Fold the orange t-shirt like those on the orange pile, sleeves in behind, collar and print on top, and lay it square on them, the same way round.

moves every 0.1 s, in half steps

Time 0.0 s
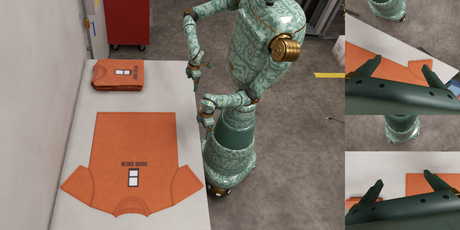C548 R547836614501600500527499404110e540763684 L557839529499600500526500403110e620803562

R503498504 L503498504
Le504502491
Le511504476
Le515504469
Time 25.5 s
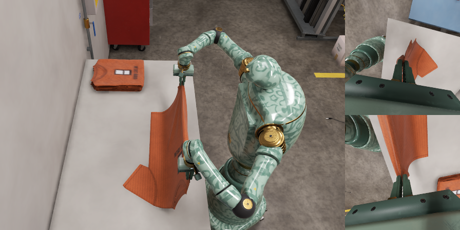C548 R531825601500600501400500496004e578776654 L535823447500600500400500496005e582792398

R543466501 L543464499
R545466502 L543466499e525462481
R547468502 L545468502
R547468502 L547466502
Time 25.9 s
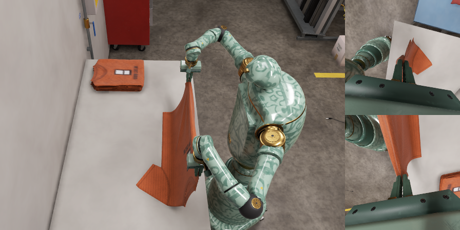C548 R540818602500600501400500496004e584774657 L544816447500600500400500496005e587785394

R547470502 L549468501
R549472503 L549470501
R551472501 L549472501
R551474503 L549472501e529474488
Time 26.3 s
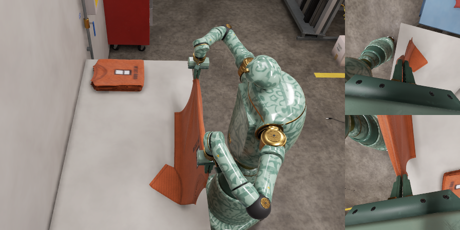C548 R550812602500600501400500496004e590773659 L554810447500600500400500496005e593780392

R547476502 L547476500e529476490
R543480501 L543478501e527480490
R539482500 L539482500e524480493
R534484501e510502502 L536484502e526474493
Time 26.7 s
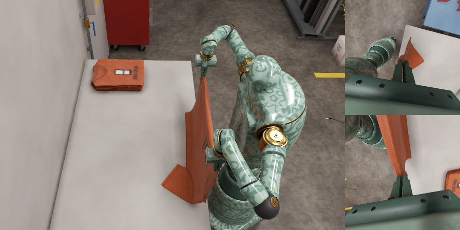C548 R559808602500600501400500496004e595773661 L563806448500600500400500496005e599775390

R530486503e518500504 L531486501
R528490502 L527488500
R522492501 L522490501
R514492501 L516492500
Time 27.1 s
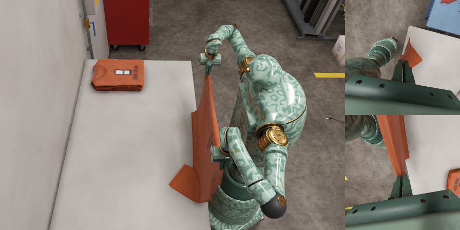C548 R564806603500600501400500496004e599773662 L568804448500600500400500496005e603771389

R508494502e502502500 L508496500e520470500
R504498501
hold
hold
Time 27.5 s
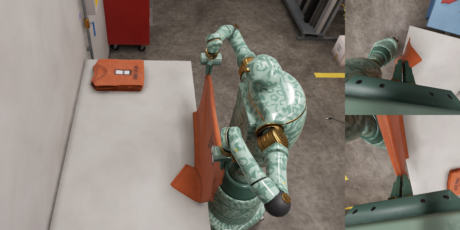C548 R565805603500600501400500496004e599773662 L569803448500600501400500496005e606767389

hold
hold
hold
hold
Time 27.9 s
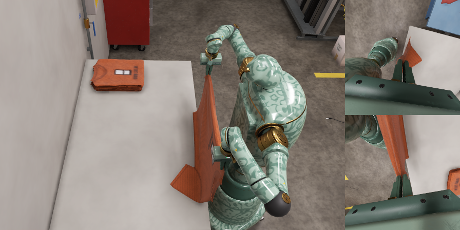C548 R565805603500600501400500496004e599773662 L569803448500600501400500496005e606767389

hold
hold
hold
hold
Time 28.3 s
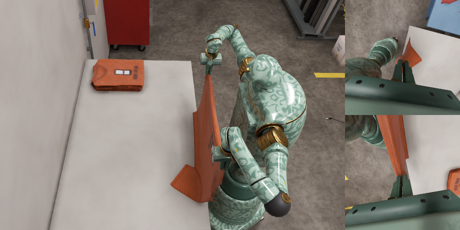C548 R565805603500600501400500496004e599773662 L569803448500600501400500496005e606767389

hold
hold
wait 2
R500494500 L502494498
R500486500e494498499 L502486498e498490500
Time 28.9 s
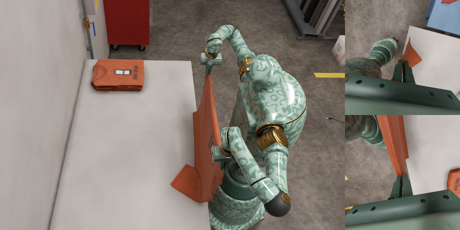C548 R565805603500600501400500496004e599773662 L569803448500600501400500496005e606767389

R502474500e492492498 L502474500e498478500
R504464501e497478497 L502462500e498468502
R504454501e498466498 L502452500e498462502
R502446500e497458497 L502446500e502452502
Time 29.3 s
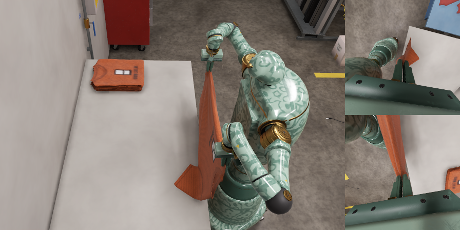C548 R565799603500600501400500496004e598769661 L569797448500600501400500496005e606761389

R500448500e497456497 L500448498e503450503
R500454500e500458498 L500454498e502458502
R500454500e502458498 L500456500e500458502
R500454500e502456498 L500454500e500458502
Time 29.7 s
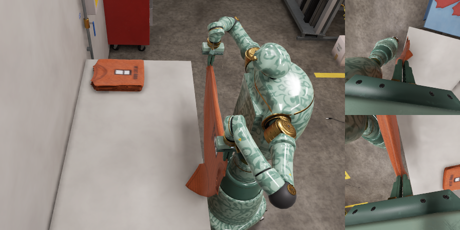C548 R565787603500600501400500496004e597760661 L569785448500600501400500496005e606751389

R502456500e502456498 L500454500e500460502
R502458500e502458498 L500456500e500462502
R500456500e502458498 L500458500e500460502
R500458500e502458498 L500460498e502460500
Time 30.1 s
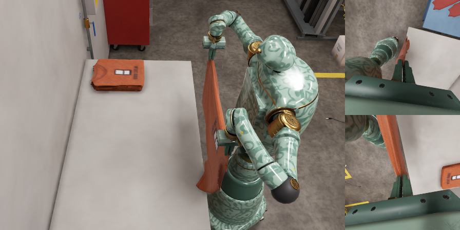C548 R565778603500600501400500496004e598750661 L569776448500600501400500496005e606743390

R500454500e502456498 L500454498e502458500
R500452500e502454498 L502452500e500456502
R500454500e502454498 L502456500e500456502
R500460500e504456501 L500460500e500458500
